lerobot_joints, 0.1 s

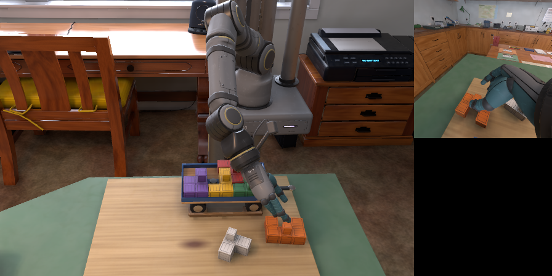R joints 43 46 36 81 35 32 -28, 633 -39 960, 8 65 -76, 99 -13 -1, 28, tips 13 11 105, 13 67 105, 5 36 62. Torso joints 531. Camera 1154 -256 1519, -81 8 -58, 8 100 2
{"j1.pos": 43.2, "j2.pos": 45.9, "j3.pos": 35.5, "j4.pos": 80.8, "j5.pos": 34.7, "j6.pos": 32.0, "j7.pos": -27.7, "grip.pos": 34, "thumb_x.pos": 12.8, "thumb_y.pos": 11.3, "thumb_z.pos": 104.5, "index_x.pos": 13.0, "index_y.pos": 67.0, "index_z.pos": 105.3, "middle_x.pos": 4.7, "middle_y.pos": 35.8, "middle_z.pos": 62.2, "t1.pos": 530.6}

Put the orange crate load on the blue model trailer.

{"j1.pos": 41.3, "j2.pos": 47.9, "j3.pos": 34.9, "j4.pos": 80.2, "j5.pos": 34.2, "j6.pos": 28.9, "j7.pos": -28.0, "grip.pos": 35, "thumb_x.pos": 13.0, "thumb_y.pos": 10.9, "thumb_z.pos": 104.5, "index_x.pos": 13.0, "index_y.pos": 67.2, "index_z.pos": 105.3, "middle_x.pos": 4.7, "middle_y.pos": 35.9, "middle_z.pos": 62.2, "t1.pos": 530.6}
